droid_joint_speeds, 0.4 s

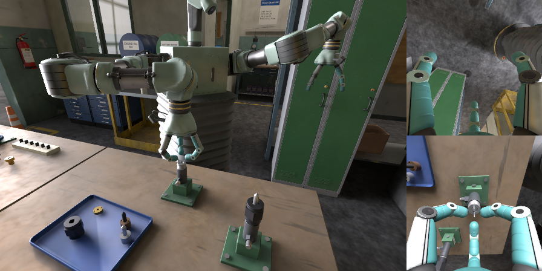R joints 92 52 -90 121 -124 111 112, 421 -242 138, 0 -1 -100, -18 98 0, 26, tips 0 -21 132, 18 10 132, -18 10 132. L joints 102 -9 72 107 24 133 119, 374 452 289, 0 0 -100, 0 -100 0, 142, tips 0 82 147, 71 -41 147, -71 -41 147. Torso joints 377. Base. Camera 893 -427 450, -79 44 -43, 48 88 1

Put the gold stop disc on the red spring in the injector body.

[0.07, 0.21, -0.02, 0.02, 0.03, 0.02, -0.20, 0.80, 0.000, -0.003, 0.000, 0.003, 0.001, 0.002, 0.000, 0.000, 0.000, 0.00, 0.00, 0.00, 0.00, 0.00, 0.00, 0.00, 0.00, 0.000, 0.000, 0.000, 0.000, 0.000, 0.000, 0.000, 0.000, 0.000, 0.000, 0.000, 0.000, 0.000]
